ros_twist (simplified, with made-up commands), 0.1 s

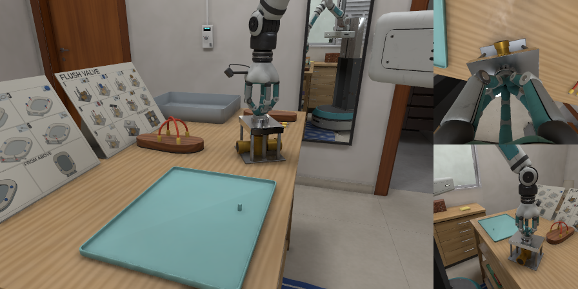R 617 -57 146, 1 0 -100, -4 -100 0, 6, tips 0 -12 143, 10 -3 143, 6 9 143, -6 9 142, -11 -3 143. Base. Camera -30 593 372, 75 -56 -35, -60 -80 -1

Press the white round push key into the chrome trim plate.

twist: {linear: {x: 0.020, y: -0.006, z: 0.077}, angular: {x: 0.00, y: 0.00, z: 0.00}}
gripper: {position: 0.000}
thumb: {thumb_x: 0.000, thumb_y: 0.000, thumb_z: 0.000}
index: {index_x: -0.011, index_y: 0.000, index_z: -0.005}
middle: {middle_x: 0.000, middle_y: 0.000, middle_z: 0.000}
ring: {ring_x: 0.000, ring_y: 0.000, ring_z: 0.000}
little: {little_x: 0.011, little_y: 0.002, little_z: -0.005}
cmd_vel: {linear: {x: 0.000, y: 0.000}, angular: {z: 0.00}}
